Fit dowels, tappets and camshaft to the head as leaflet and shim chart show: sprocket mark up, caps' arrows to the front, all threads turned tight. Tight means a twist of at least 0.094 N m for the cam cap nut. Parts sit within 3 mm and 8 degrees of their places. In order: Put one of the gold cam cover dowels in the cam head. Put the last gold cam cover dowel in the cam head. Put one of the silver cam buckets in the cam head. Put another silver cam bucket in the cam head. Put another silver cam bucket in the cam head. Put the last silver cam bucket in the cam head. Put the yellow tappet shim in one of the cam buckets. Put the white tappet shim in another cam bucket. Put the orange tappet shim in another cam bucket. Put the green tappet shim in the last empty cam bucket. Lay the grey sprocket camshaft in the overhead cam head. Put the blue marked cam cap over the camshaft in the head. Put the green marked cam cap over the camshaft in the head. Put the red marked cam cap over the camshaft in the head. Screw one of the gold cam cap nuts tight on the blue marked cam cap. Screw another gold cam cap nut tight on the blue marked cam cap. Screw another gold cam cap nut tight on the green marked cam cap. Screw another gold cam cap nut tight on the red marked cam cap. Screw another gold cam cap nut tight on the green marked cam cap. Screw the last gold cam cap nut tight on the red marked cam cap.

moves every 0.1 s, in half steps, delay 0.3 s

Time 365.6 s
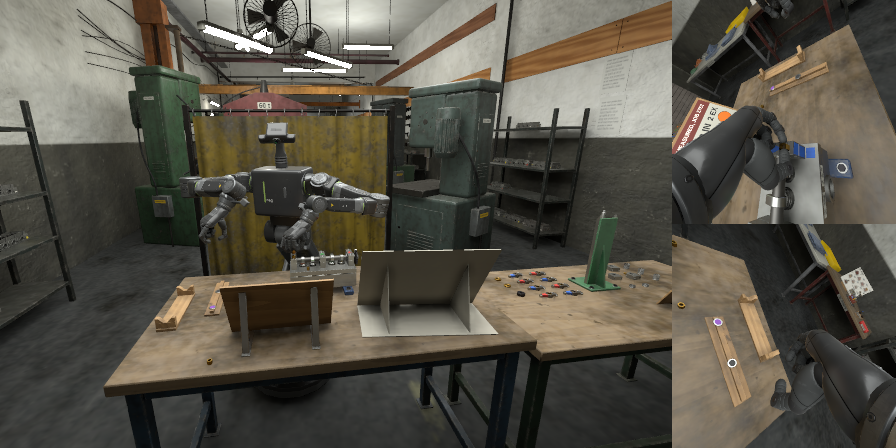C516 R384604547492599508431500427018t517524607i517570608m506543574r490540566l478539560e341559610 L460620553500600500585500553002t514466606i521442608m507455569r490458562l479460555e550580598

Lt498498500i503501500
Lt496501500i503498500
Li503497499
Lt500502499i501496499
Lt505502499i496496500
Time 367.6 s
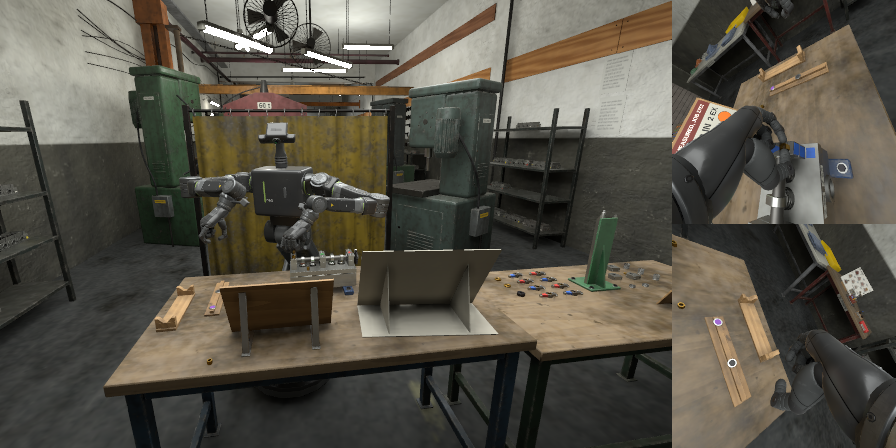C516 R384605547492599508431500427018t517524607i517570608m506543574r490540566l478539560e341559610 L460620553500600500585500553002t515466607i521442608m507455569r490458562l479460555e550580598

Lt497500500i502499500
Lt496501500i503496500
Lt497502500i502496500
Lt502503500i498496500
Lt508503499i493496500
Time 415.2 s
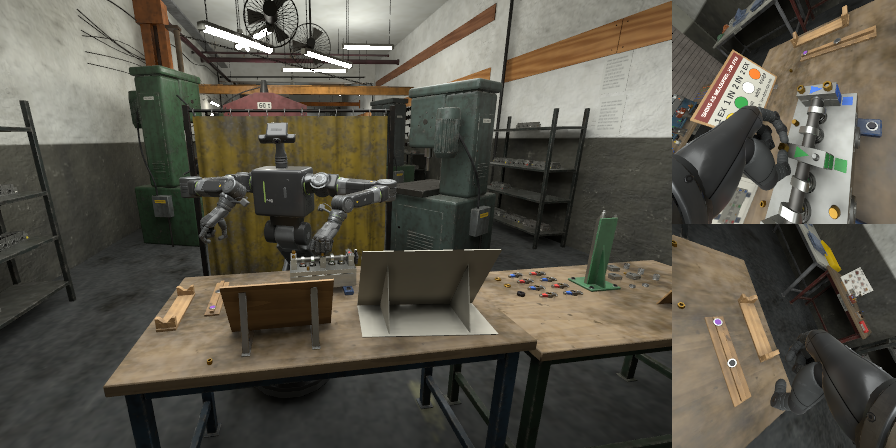C516 R384604547492599508431500427018t517524607i517570608m506543574r490540566l478539560e341559610 L489619544499600500568500573000t511465607i524445608m506455569r490458562l479460556e562566615

Lt497502499
Lt503502499i499496500
Lt508503500i494496500
Lt510503500i490496500
L498498503t508501500i493499500
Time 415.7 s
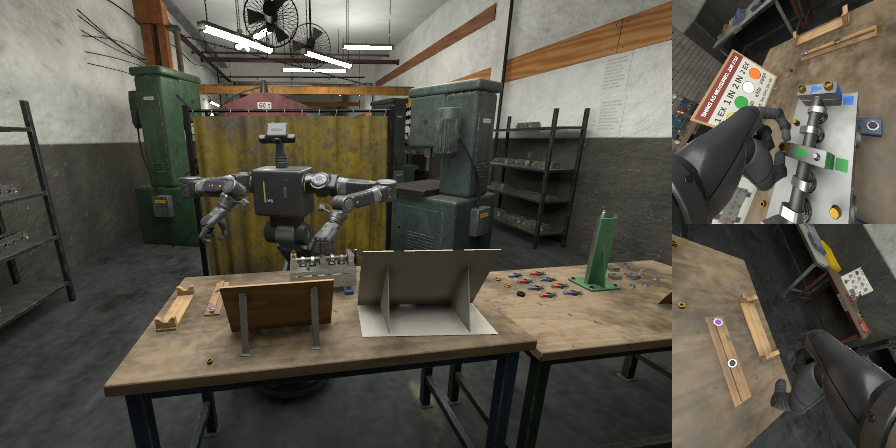C516 R384605547492599508431500427018t517524607i517570608m506543574r490540566l478539560e341559610 L489620544499600500568500574002t507466606i528442608m506455569r490458562l479460556e562566615

Lt505497499i497503499
Lt501493498i500508498
Lt500490497i501510497
Lt498491497i501509497
hold
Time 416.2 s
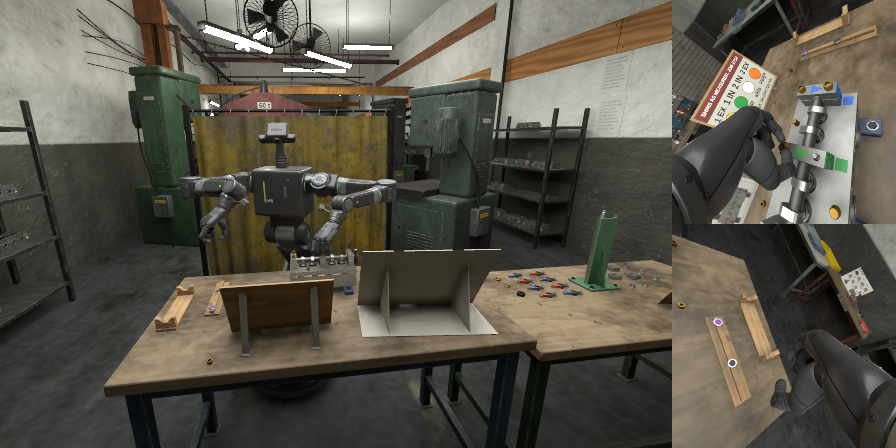C516 R384604547492599508431500427018t517524607i517570608m506543574r490540566l478539560e341559610 L489620544499600500568500574005t519468606i518440608m506455569r490458562l479460556e562566615

Lt498491496i502509496
hold
Lt498490496i503509496
Lt498489496
Li502509496
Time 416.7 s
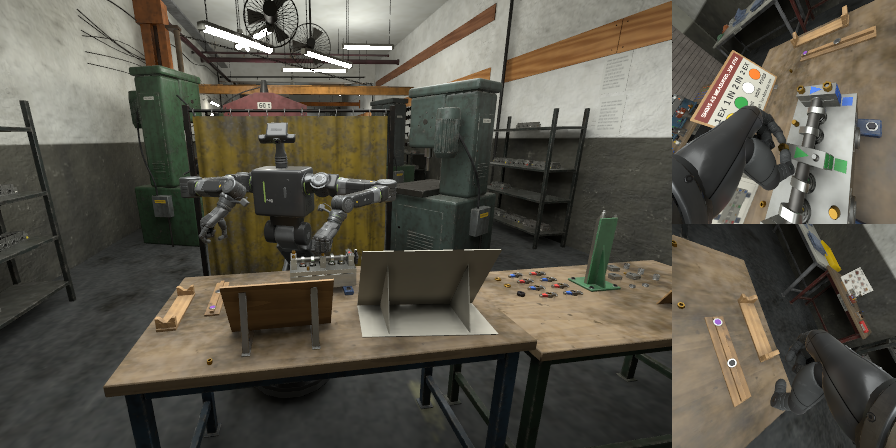C516 R384604547492599508431500427018t517524607i517570608m506543574r490540566l478539560e341559610 L489619544499600500568500573003t516467607i519443609m506455569r490458562l479460556e562566615

Lt500489496
hold
Lt497498499i502500499
Lt496501499i504498500
Li504497500
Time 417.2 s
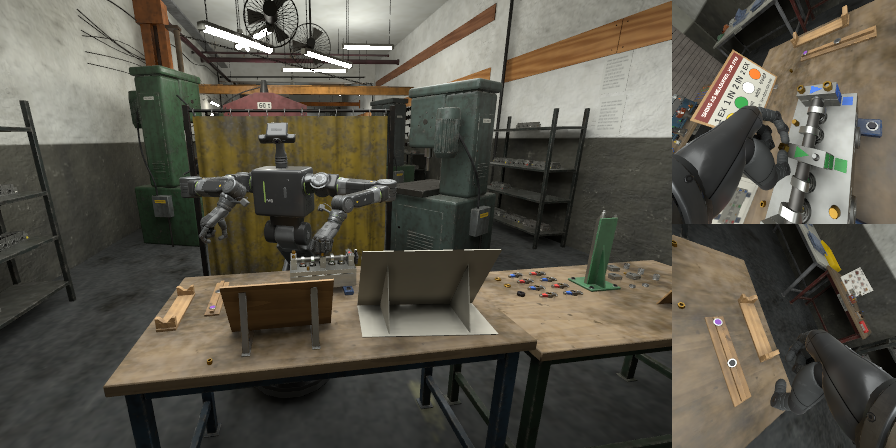C516 R384604547492599508431500427018t517524607i517570608m506543574r490540566l478539560e341559610 L489619544499600500568500574000t511465607i525445608m506455569r490458562l479460556e562566615

Lt500502499i500496500
Lt506502500i495495500
Lt510503500i491496500
Lt510502500i492498500
Lt506499499i496502499
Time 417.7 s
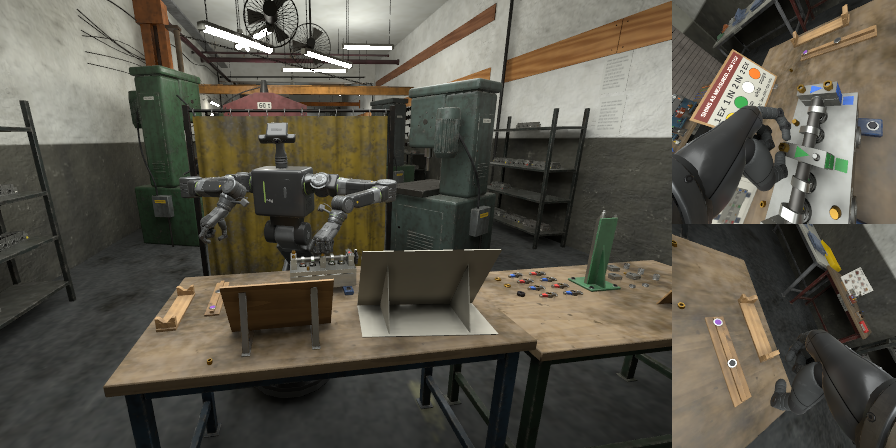C516 R384605547492599508431500427018t517524607i517570608m506543574r490540566l478539560e341559610 L489620544500600500568500574004t510467606i526440608m506455569r490458562l479460556e562566615

Lt502495498i499507498
Lt500491497i501510497
Lt498491497i501509497
hold
Lt498491497
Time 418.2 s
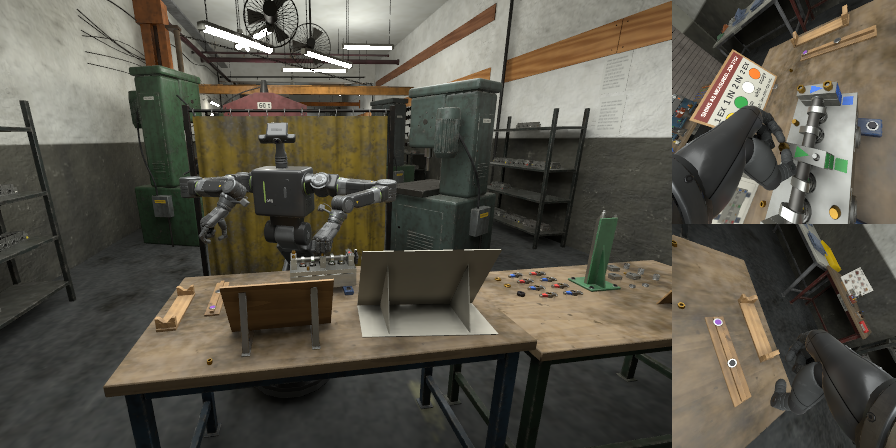C516 R384604547492599508431500427018t517524607i517570608m506543574r490540566l478539560e341559610 L489620544499600500568500573004t519468606i518442607m506455569r490458562l479460556e562566615

Lt498490496i502509496
Lt498490496i503509496
Lt498490496
Lt498489496i502509496
Lt499489496i501509496
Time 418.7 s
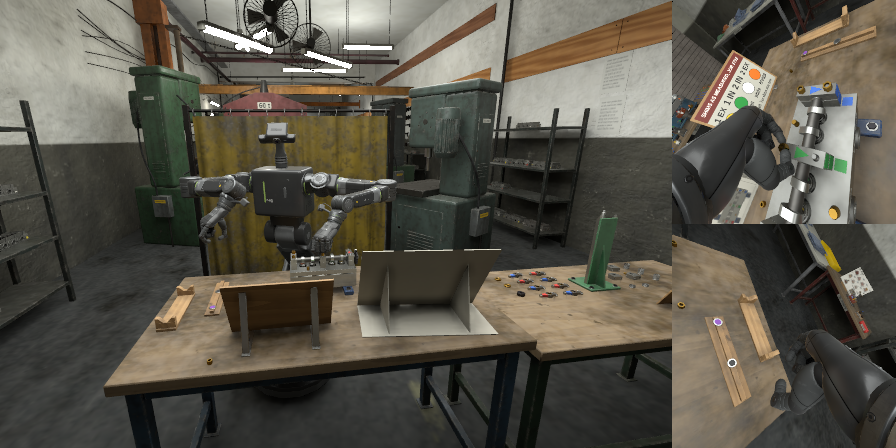C516 R384604547492599508431500427018t517524607i517570608m506543574r490540566l478539560e341559610 L489619544499600500568500573003t516467607i519442608m506455569r490458562l479460556e562566615

Lt500489496
Lt498498499i502501500
Lt497500499i502498500
Lt497501499i503496500
Lt499502500i501496500
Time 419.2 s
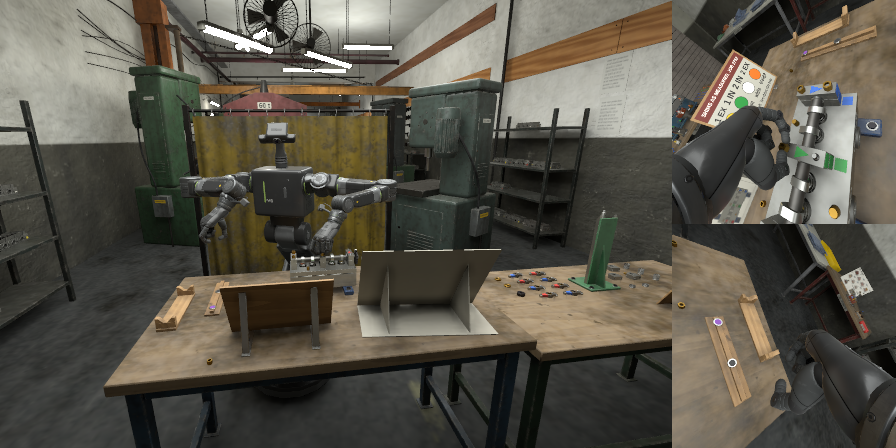C516 R384604547492599508431500427018t517524607i517570608m506543574r490540566l478539560e341559610 L489620544499600500568500574000t510465607i526446608m506455569r490458562l479460556e562566615

Lt504502500i497496500
Lt508503500i492496500
Lt510502500i491497500
Li494500500
Lt504496499i498504499
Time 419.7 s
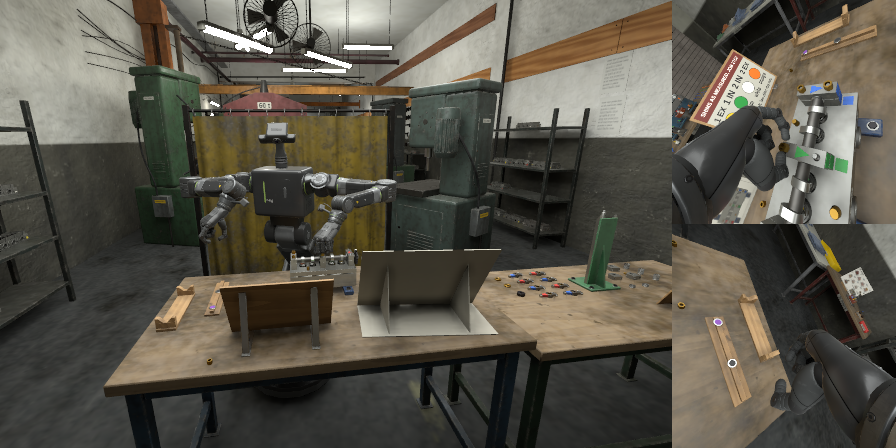C516 R384605547492599508431500427018t517524607i517570608m506543574r490540566l478539560e341559610 L489620544500600500568500574005t512468607i524440608m506455569r490458562l479460556e562566615

Lt501492497i501509497
Lt501490497i502510497
Lt499491497
Lt498491496
Li501508496
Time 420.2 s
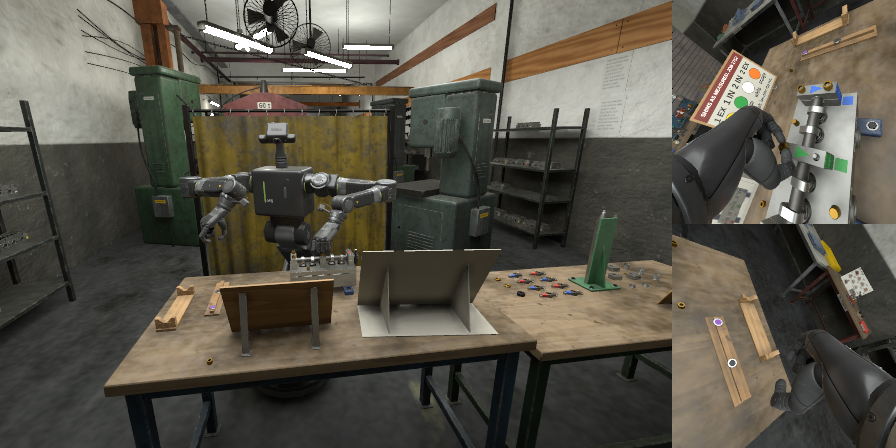C516 R384604547492599508431500427018t517524607i517570608m506543574r490540566l478539560e341559610 L489620544499600500568500573004t519467607i519442608m506455569r490458562l479460556e562566615

Lt498490496
Lt498490496i502509496
Lt498489496
Li502509496
Lt500489496
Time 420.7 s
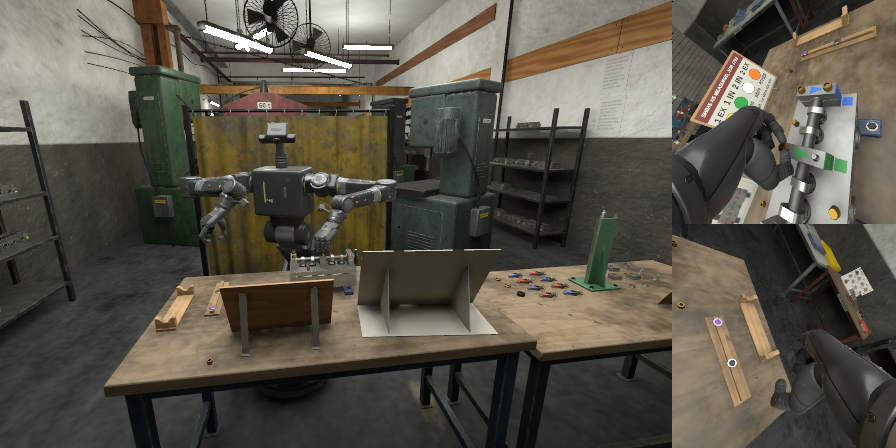C516 R384604547492599508431500427018t517524607i517570608m506543574r490540566l478539560e341559610 L489620544499600500568500573003t515467607i520443609m506455569r490458562l479460556e562566615

Li499508496
Lt498499499i502500500
Lt496501499i503497500
Lt497502499i503496500
Lt501502499i499495500
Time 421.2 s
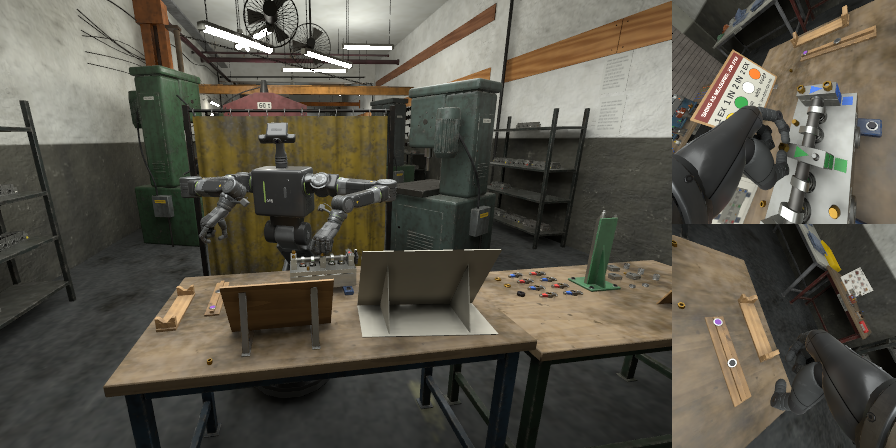C516 R384604547492599508431500427018t517524607i517570608m506543574r490540566l478539560e341559610 L489620544499600500568500574000t510465607i525446608m506455569r490458562l479460556e562566615

Lt507503500i494495500
Lt510503500i491496500
Lt509501500i493499500
Lt506498499i497503499
Lt502494498i500508498
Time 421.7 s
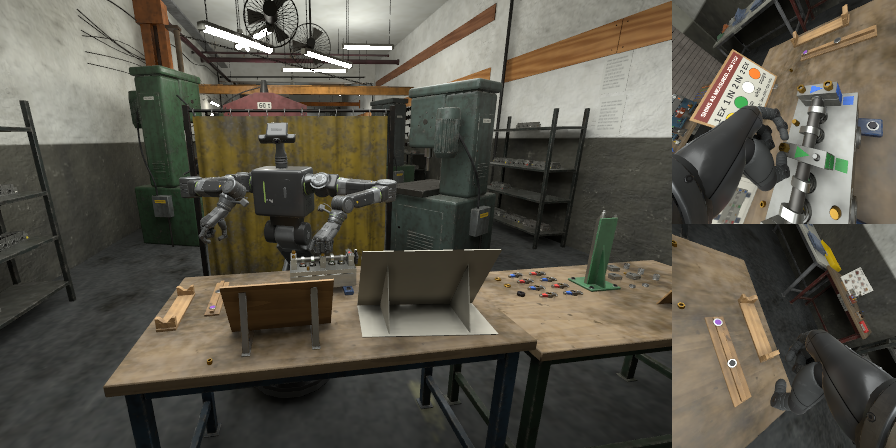C516 R384605547492599508431500427018t517524607i517570608m506543574r490540566l478539560e341559610 L489620544500600500568500574007t514469606i522438608m506455569r490458562l479460556e562566615

Lt500491497i501510497
L499498502t498491497i501509497
hold
hold
Lt498490496i502509496
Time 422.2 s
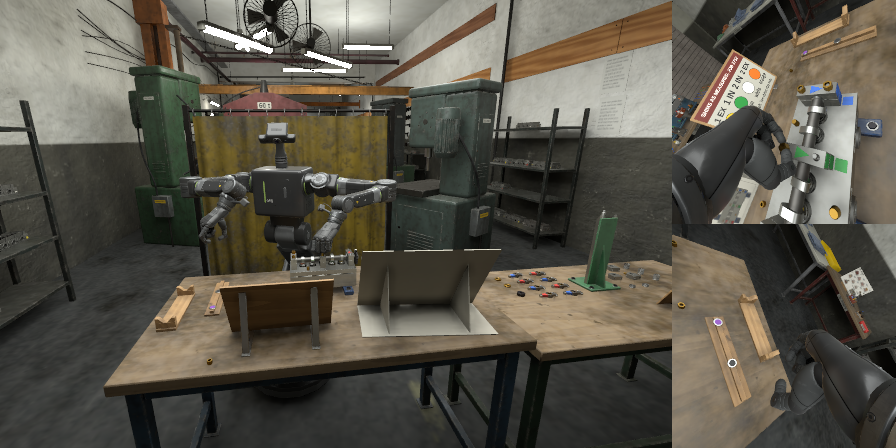C516 R384604547492599508431500427018t517524607i517570608m506543574r490540566l478539560e341559610 L489620544499600500568500573004t519468607i518442608m506455569r490458562l479460556e562566615

Lt498490496i503509496
Lt497489496
Li502509496
Lt499489496i501509496
hold
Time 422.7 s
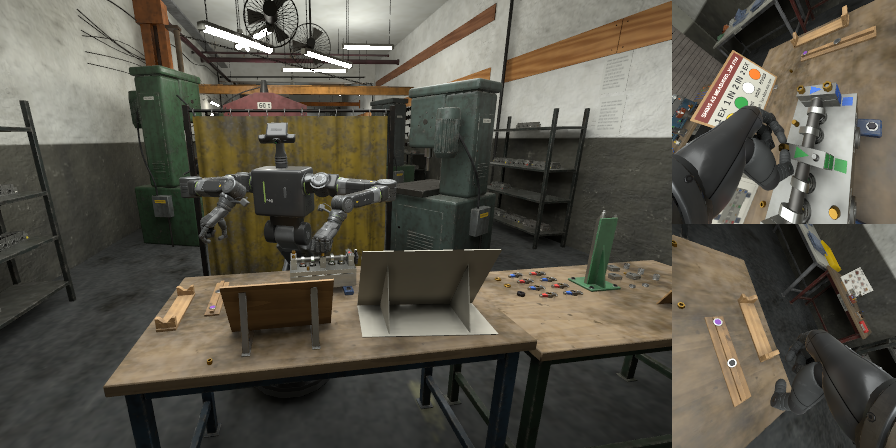C516 R384604547492599508431500427018t517524607i517570608m506543574r490540566l478539560e341559610 L489619544499600500568500573002t514466607i522443608m506455569r490458562l479460556e562566615

Lt498498500i502501500
Lt497501499i503498500
Lt496502499i503496500
Lt499502499i500496500
Lt505502500i496495500
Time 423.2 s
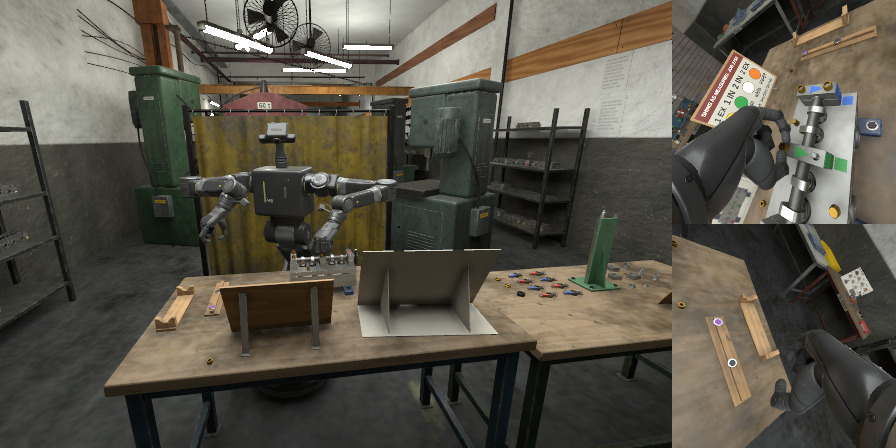C516 R384604547492599508431500427018t517524607i517570608m506543574r490540566l478539560e341559610 L489620544500600500568500574000t509465607i527445608m506455569r490458562l479460556e562566615

Lt510503500i492496500
Lt510502500i491497500
Lt506500499i494501499
Lt503495499i499506499
Lt501492498i501510498
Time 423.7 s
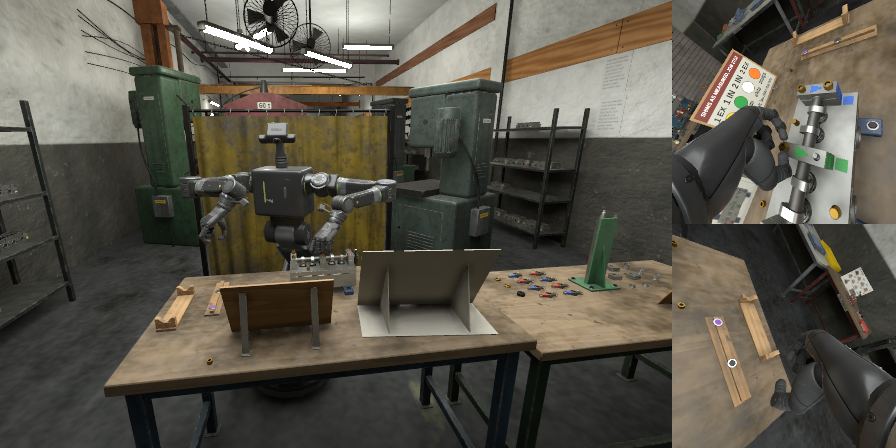C516 R384604547492599508431500427018t517524607i517570608m506543574r490540566l478539560e341559610 L489620544500600500568500574007t516469606i520438608m506455569r490458562l479460556e562566615

Lt500490497i501510497
Lt498491497
Li502508496
Lt498491496i502509495
Lt498491496i503509495
Lt498490496
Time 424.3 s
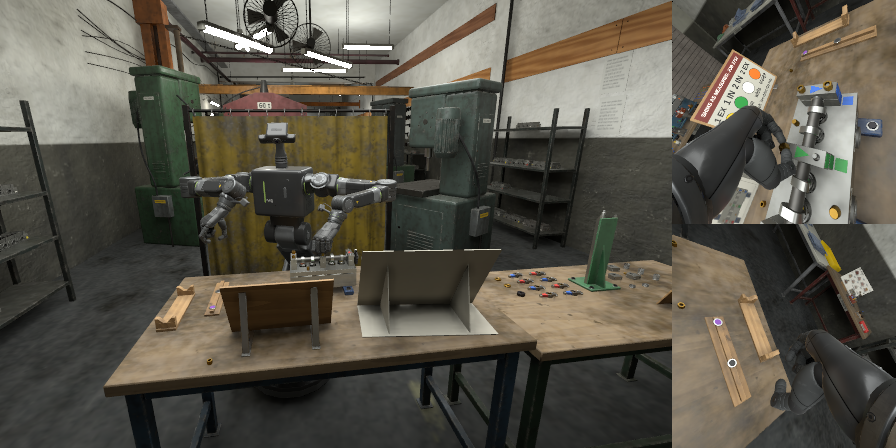C516 R384604547492599508431500427018t517524607i517570608m506543574r490540566l478539560e341559610 L489620544499600500568500573003t518467607i518442609m506455569r490458562l479460556e562566615

Lt498490496i502509496
Lt499489496i501509496
Li500509496
hold
Lt497500500i502499500
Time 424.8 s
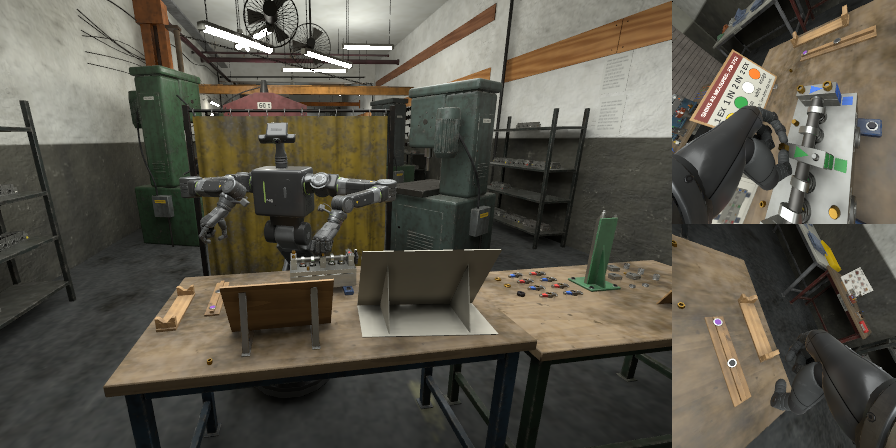C516 R384604547492599508431500427018t517524607i517570608m506543574r490540566l478539560e341559610 L489620544499600500568500573001t513466607i523444608m506455569r490458562l479460556e562566615

Lt496501499i503497499
Lt498502499i503496500
Lt503502499i499495500
Lt508503500i494495500
Lt510503500i490497500
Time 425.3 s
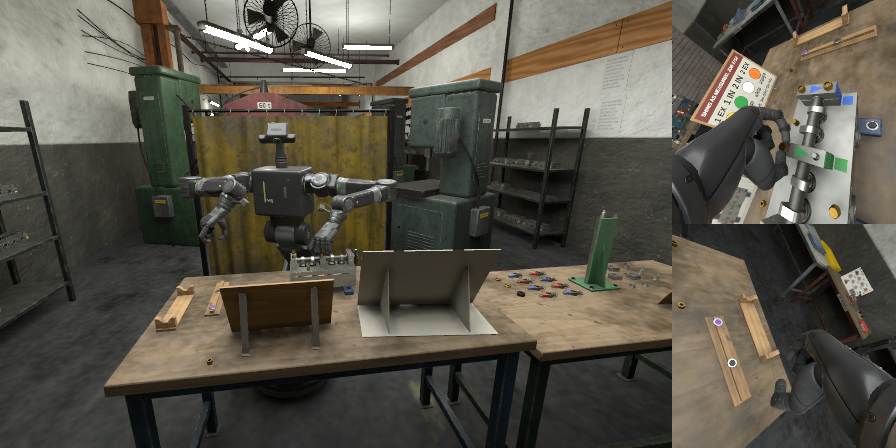C516 R384604547492599508431500427018t517524607i517570608m506543574r490540566l478539560e341559610 L489620544499600500568500574001t508465607i527443608m506455569r490458562l479460556e562566615

Lt508501500
Lt505497499i497504499
Lt501493498i500508498
Lt500490497i501511497
Lt498491497
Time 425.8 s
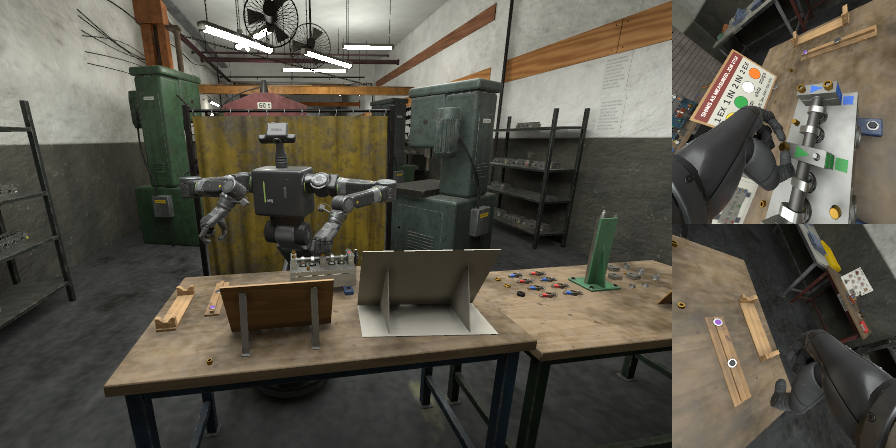C516 R384604547492599508431500427018t517524607i517570608m506543574r490540566l478539560e341559610 L489620544499600500568500573007t519469606i518438608m506455569r490458562l479460556e562566615

hold
Lt498491496i502509496
Lt498491496
Lt498490496i503509496
Lt498489496
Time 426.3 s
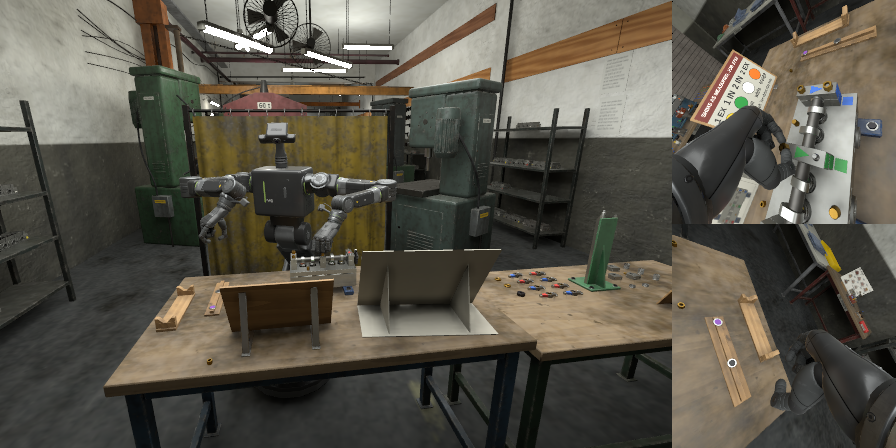C516 R384604547492599508431500427018t517524607i517570608m506543574r490540566l478539560e341559610 L489620544499600500568500573003t518467607i518442609m506455569r490458562l479460556e562566615

Li502509496
Lt500489496
Li500509496
Lt497498499i502501499
Lt496501499i504498499
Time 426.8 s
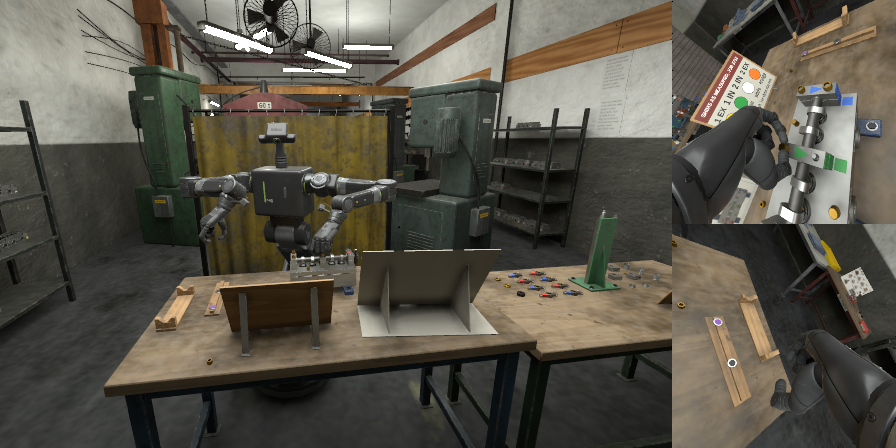C516 R384604547492599508431500427018t517524607i517570608m506543574r490540566l478539560e341559610 L489620544499600500568500573001t513465607i523444609m506455569r490458562l479460556e562566615

Li503496500
Lt500502499i500496500
Lt506503499i495495500
Lt510503500i491496500
Lt510502500i492497500
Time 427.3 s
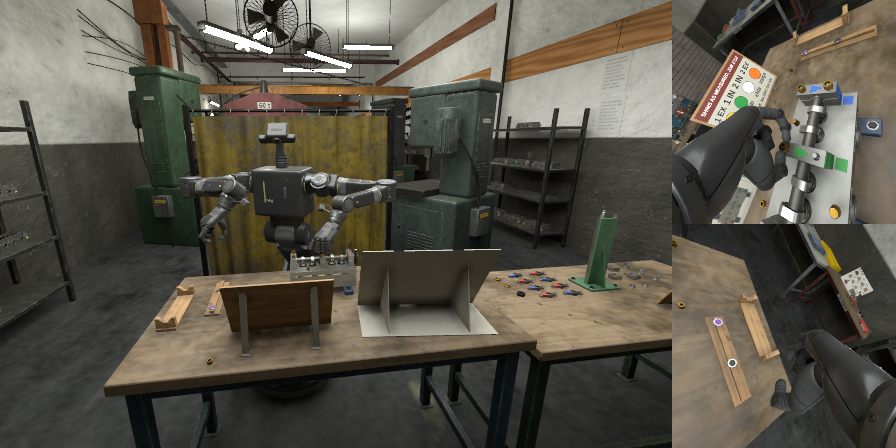C516 R384605547492599508431500427018t517524607i517570608m506543574r490540566l478539560e341559610 L489620544499600500568500574002t508466606i528443608m506455569r490458562l479460556e562566615

Lt506499500i496502500
Lt502495499i499507499
Lt500491497i501510497
Lt498491497i501509497
hold
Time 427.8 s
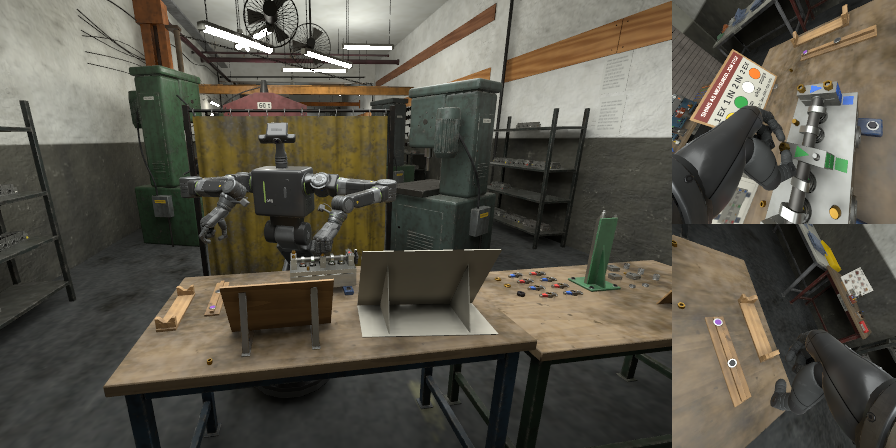C516 R384604547492599508431500427018t517524607i517570608m506543574r490540566l478539560e341559610 L489620544499600500568500573006t519468606i519439608m506455569r490458562l479460556e562566615

Lt498491497
Lt498491496i502509495
Lt498490496i503509495
Lt498490496
Lt498490496i502509496
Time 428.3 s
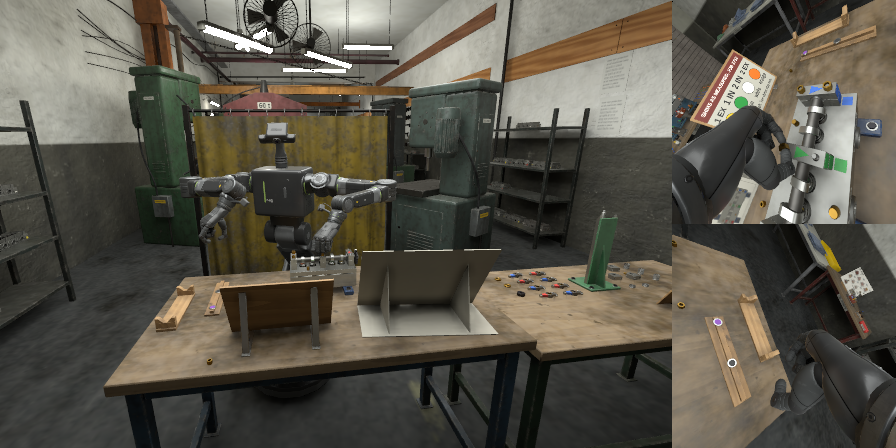C516 R384604547492599508431500427018t517524607i517570608m506543574r490540566l478539560e341559610 L489620544499600500568500573003t517467607i518442609m506455569r490458562l479460556e562566615

Lt499489496i500509496
hold
Lt498498500i502501500
Lt497500499i504499499
Lt496501499i504497499
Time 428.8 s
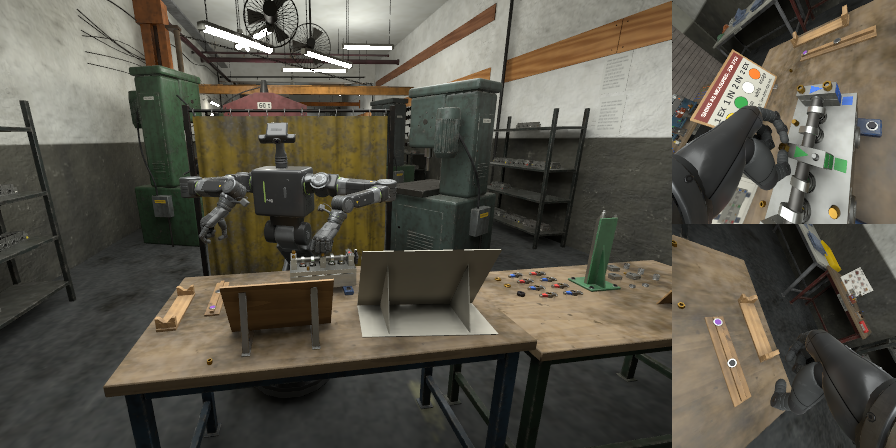C516 R384604547492599508431500427018t517524607i517570608m506543574r490540566l478539560e341559610 L489620544499600500568500573000t511465607i524444608m506455569r490458562l479460556e562566615

Lt499501499i502497500
Lt504502499i497496500
Lt509503500i493496500
Lt510503500i491497500
Lt507500500i494500500
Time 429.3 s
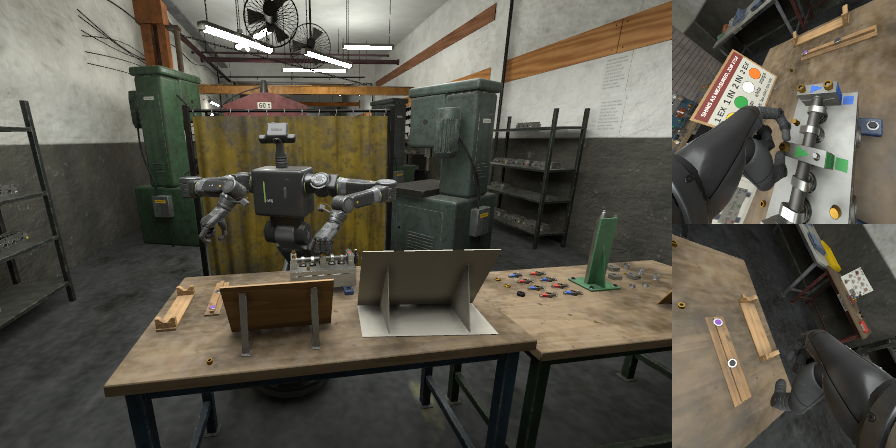C516 R384605547492599508431500427018t517524607i517570608m506543574r490540566l478539560e341559610 L489620544499600500568500574002t508466606i528442608m506455569r490458562l479460556e562566615

Lt503496499i497504499
Lt501492498i500509498
Lt501490497i502510497
Lt499491497
hold
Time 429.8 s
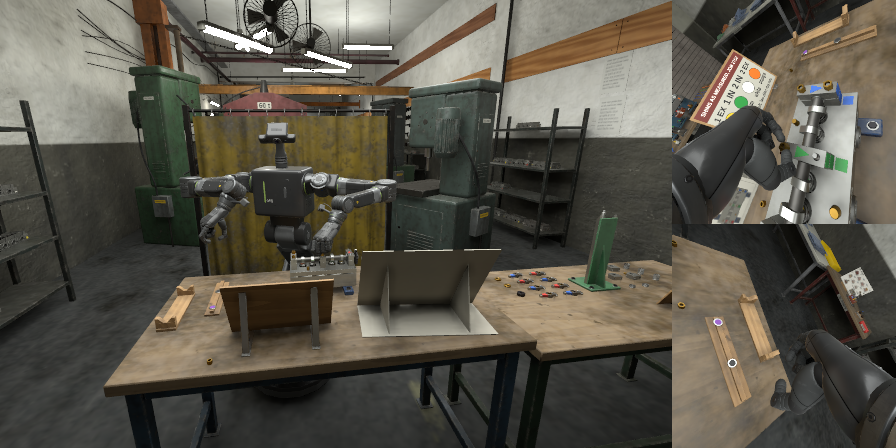C516 R384604547492599508431500427018t517524607i517570608m506543574r490540566l478539560e341559610 L489620544499600500568500573006t519468606i518440608m506455569r490458562l479460556e562566615

Lt498491496i501509496
Lt498491496i502509496
Lt497490496
hold
Lt499489496i500509496
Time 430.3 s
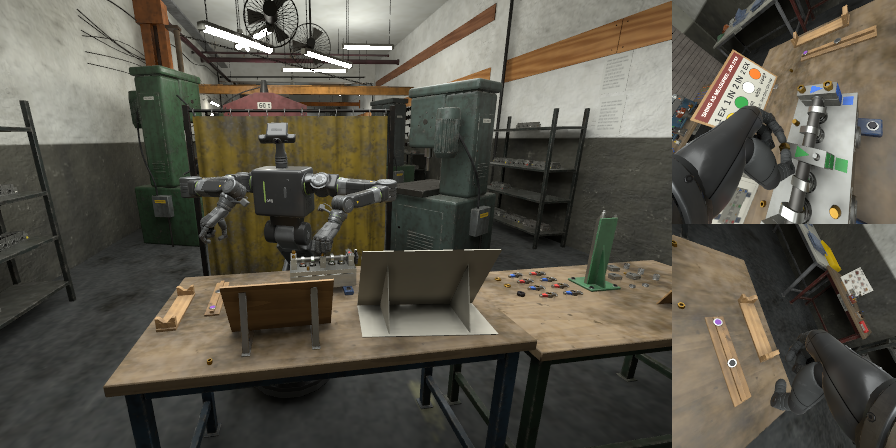C516 R384604547492599508431500427018t517524607i517570608m506543574r490540566l478539560e341559610 L489620544499600500568500573003t517467607i519442609m506455569r490458562l479460556e562566615

Li500509496
L500500500
Lt498499499i503500499
Lt496501499i503497499
Lt497502499i503496500
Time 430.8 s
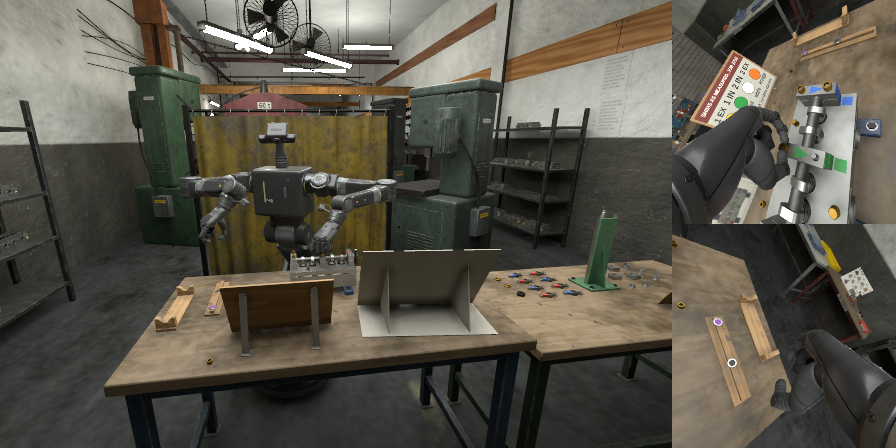C516 R384604547492599508431500427018t517524607i517570608m506543574r490540566l478539560e341559610 L489620544499600500568500573000t511465607i525445609m506455569r490458562l479460556e562566615

Lt501502499i499495500
Lt507503500i494495500
Lt510503500i491496500
Lt509501500i492499500
Lt505498500i496503500
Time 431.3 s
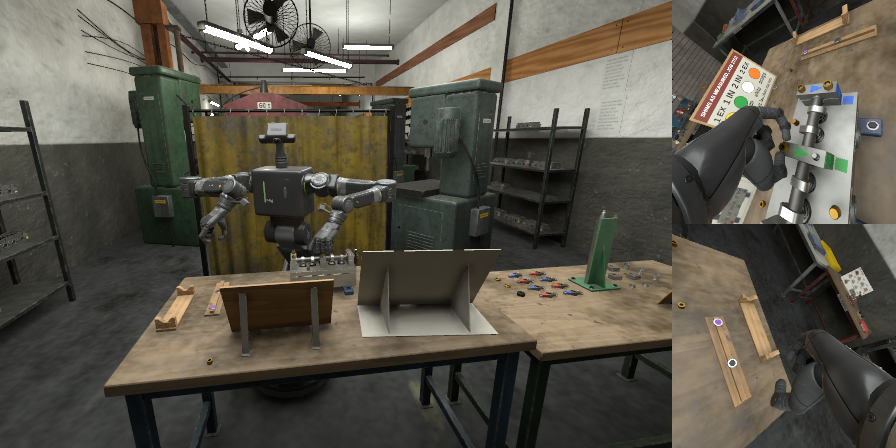C516 R384605547492599508431500427018t517524607i517570608m506543574r490540566l478539560e341559610 L489620544499600501568500573004t509467606i527440608m506455569r490458562l479460556e562566615

Lt502494498i500508498
Lt501491497i502511497
Lt499491497
hold
Lt498491497i502508496
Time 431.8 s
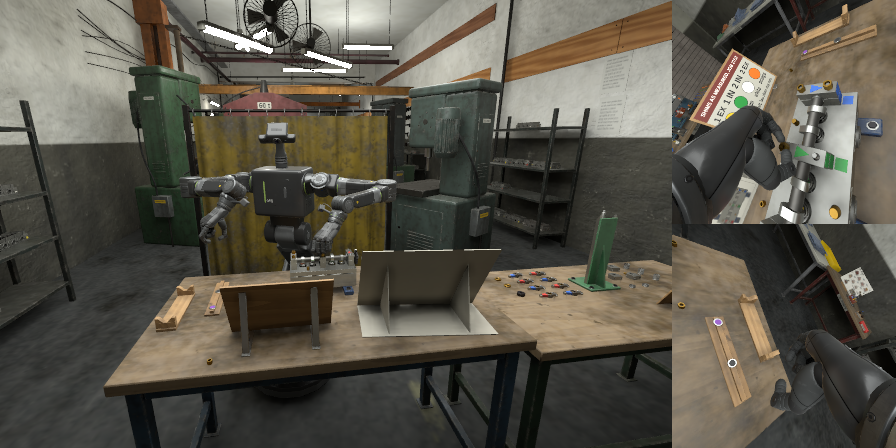C516 R384604547492599508431500427018t517524607i517570608m506543574r490540566l478539560e341559610 L489620544499600500568500573004t519467606i518442608m506455569r490458562l479460556e562566615

Lt498491496i502509496
Lt498490496
Lt498490496i501509496
Lt499489496i502509496
Lt500489496
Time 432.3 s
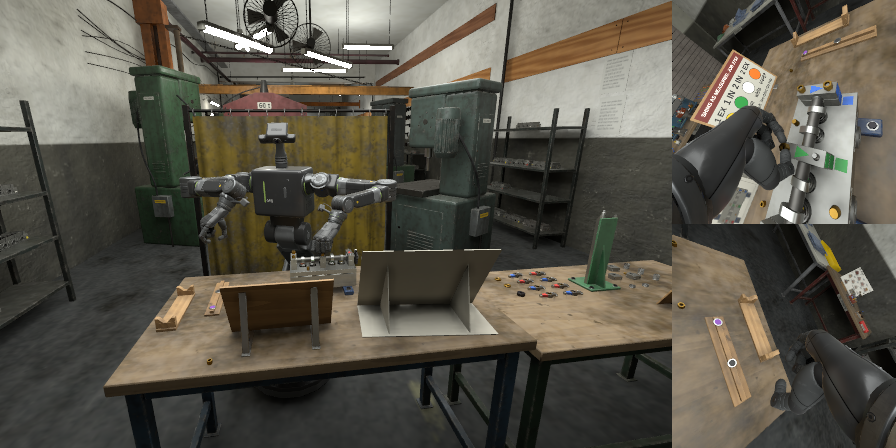C516 R384604547492599508431500427018t517524607i517570608m506543574r490540566l478539560e341559610 L489620544499600500568500573003t516467607i520442609m506455569r490458562l479460556e562566615

Lt501489496i500509496
Lt498498499i502501499
Lt497501499i503498499
Lt497502500i503496500
Lt500502499i501496500
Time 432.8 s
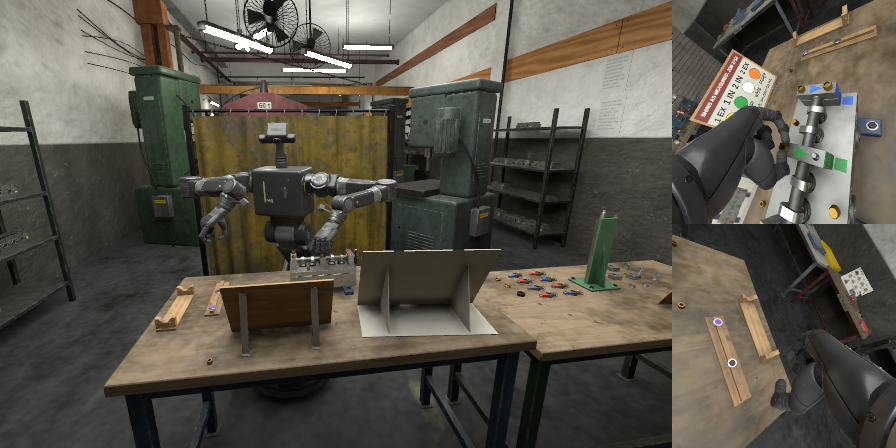C516 R384604547492599508431500427018t517524607i517570608m506543574r490540566l478539560e341559610 L489620544499600500568500574000t510464607i525445608m506455569r490458562l479460556e562566615

Lt505502499i496496500
Lt509503500i492496500
Lt510502500i491497500
Lt506500500i494500500
Lt503496499i498506499
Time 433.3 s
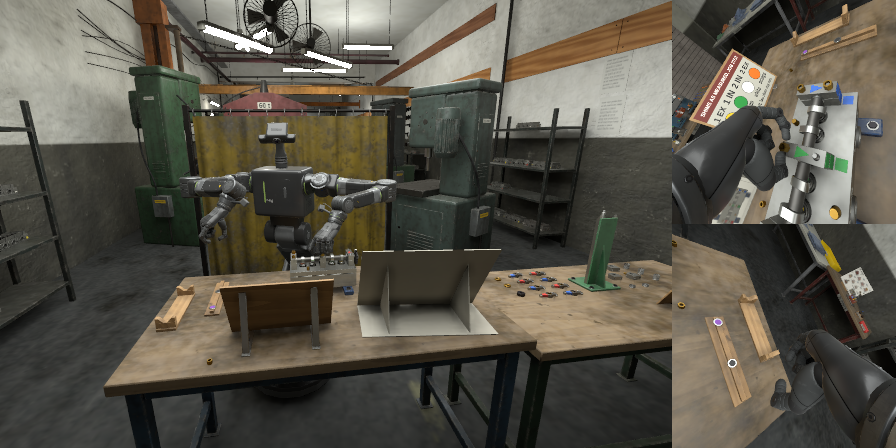C516 R384605547492599508431500427018t517524607i517570608m506543574r490540566l478539560e341559610 L489620544499600500568500574004t510467606i527441608m506455569r490458562l479460556e562566615

Lt501492498i501510498
Lt501490497i502510497
Lt499491497
Lt498491497
Lt498491496i502509496
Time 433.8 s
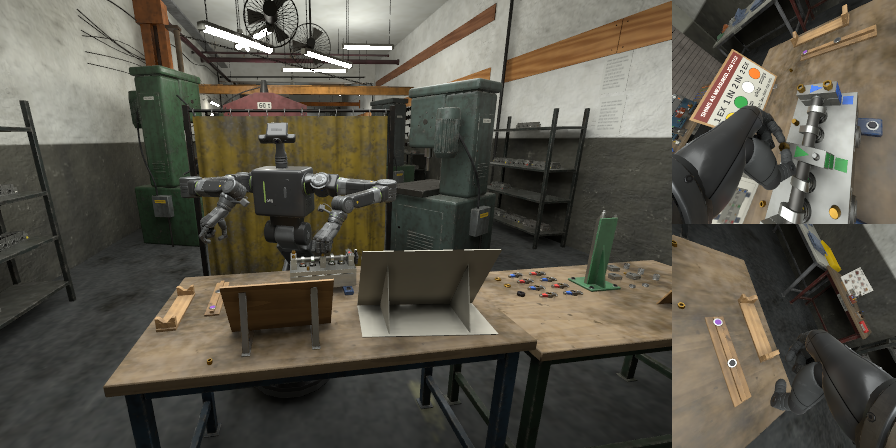C516 R384604547492599508431500427018t517524607i517570608m506543574r490540566l478539560e341559610 L489620544499600500568500573004t519467607i518442608m506455569r490458562l479460556e562566615

Lt498491496
Lt498490495i502509495
hold
Lt499489496i500509496
hold
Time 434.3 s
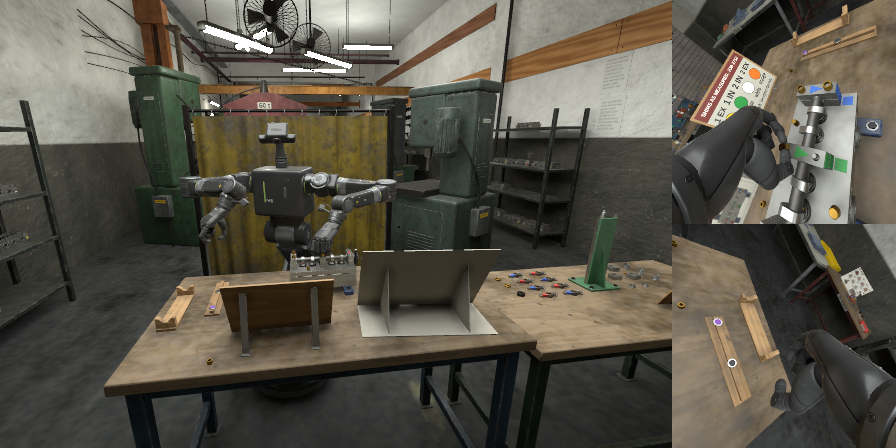C516 R384604547492599508431500427018t517524607i517570608m506543574r490540566l478539560e341559610 L489620544499600500568500573002t515466607i521443609m506455569r490458562l479460556e562566615

Li499509496
Lt497500499i504500499
Lt496501499i505497499
Lt498502500i503496500
Lt502502500i498495500
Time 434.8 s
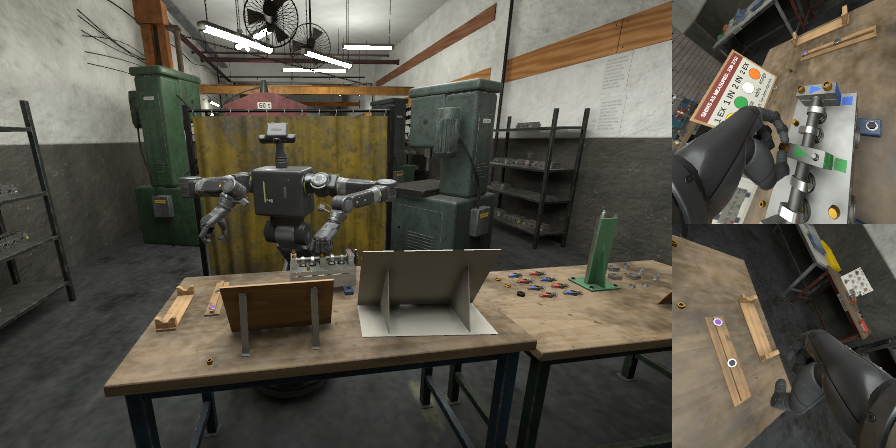C516 R384604547492599508431500427018t517524607i517570608m506543574r490540566l478539560e341559610 L489620544499600500568500573000t511465607i524445609m506455569r490458562l479460556e562566615

Lt508503500i493496500
Lt510503500i490497500
Lt508501499i493499500
Lt504497499i497503499
Lt502493498i501508498
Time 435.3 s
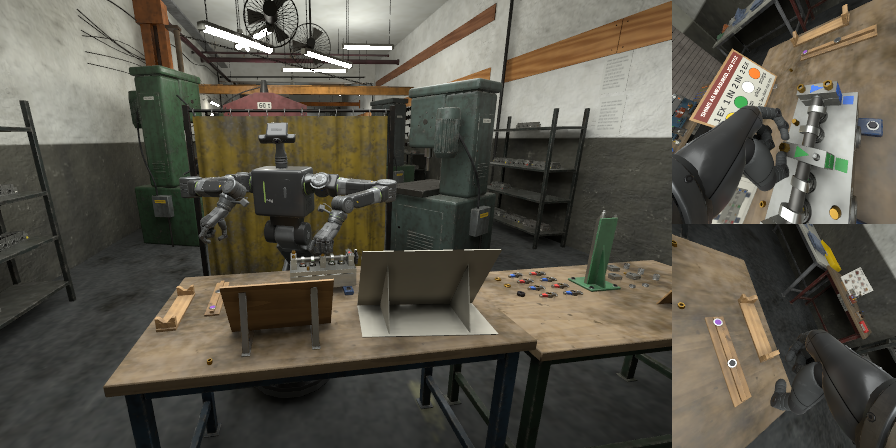C516 R384605547492599508431500427018t517524607i517570608m506543574r490540566l478539560e341559610 L489620544500600500568500574006t513468607i523439608m506455569r490458562l479460556e562566615

Lt501490497i502511497
Lt499491497
Lt498491497
hold
Lt498491496i502509496
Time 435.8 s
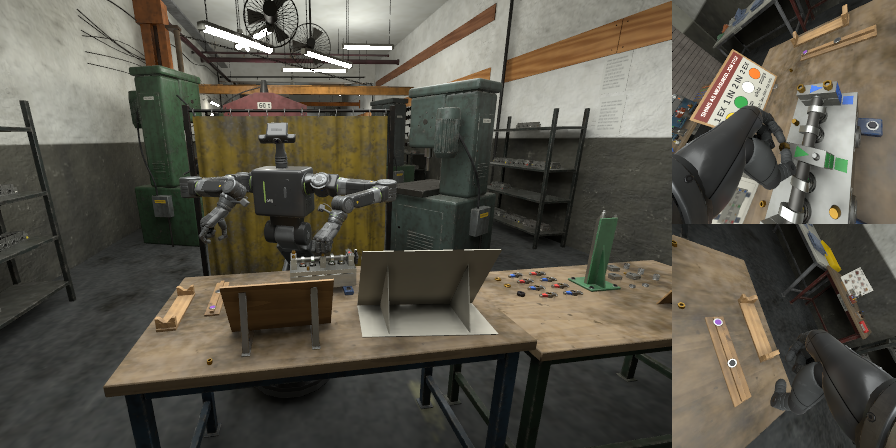C516 R384604547492599508431500427018t517524607i517570608m506543574r490540566l478539560e341559610 L489620544499600500568500573004t519467607i519442608m506455569r490458562l479460556e562566615

Lt498490496
Li502509496
Lt499489496i502509496
Lt500489496i501509496
hold
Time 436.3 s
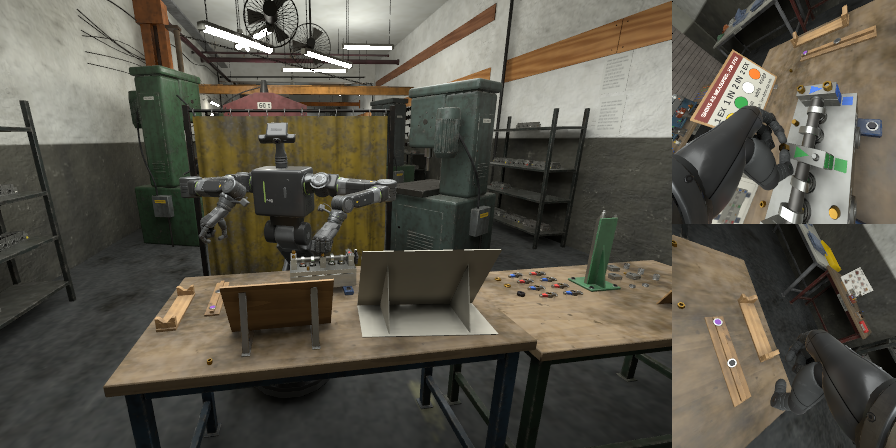C516 R384604547492599508431500427018t517524607i517570608m506543574r490540566l478539560e341559610 L489620544499600500568500573002t514466607i521443609m506455569r490458562l479460556e562566615

Lt498499499i502500500
Lt496501499i503498500
Li503497500
Lt500502500i500496500
Lt506503500i495495500
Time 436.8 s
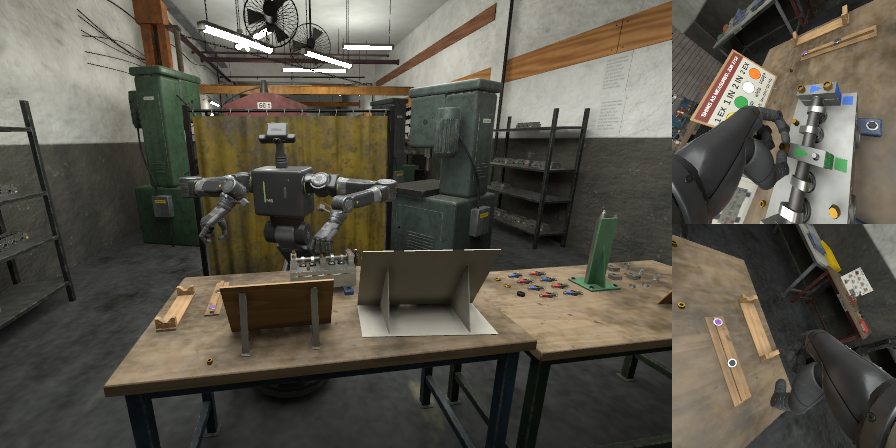C516 R384604547492599508431500427018t517524607i517570608m506543574r490540566l478539560e341559610 L489620544499600500568500574000t510464607i525445608m506455569r490458562l479460556e562566615

Lt510503500i491496500
Lt510502500i492497500
Lt506499499i496502499
Lt502495498i499507498
Lt500491497i501510497
